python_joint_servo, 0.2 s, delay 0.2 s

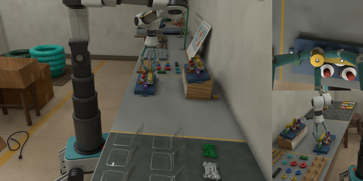R joints 89 12 -112 117 77 -71 -124, 404 97 85, 0 0 -100, -62 -78 0, 36, tips 0 -24 200, 21 12 200, -20 12 199. Torso joints 396. Base. Camera 102 -1157 544, 15 89 -42, 99 -16 0
arm.servo_j([1.555, 0.203, -1.960, 2.038, 1.349, -1.235, -2.159])
arm.gripper.move(0.036)
arm.move_thumb(0.000, -0.024, 0.200)
arm.move_index(0.021, 0.012, 0.200)
arm.move_middle(-0.020, 0.012, 0.199)
torso.move(0.396)
base.move(0.000, 0.000, 0.000)

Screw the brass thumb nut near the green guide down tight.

arm.servo_j([1.550, 0.205, -1.956, 2.042, 1.342, -1.240, -2.095])
arm.gripper.move(0.011)
arm.move_thumb(0.000, -0.014, 0.198)
arm.move_index(0.011, 0.007, 0.197)
arm.move_middle(-0.011, 0.007, 0.197)
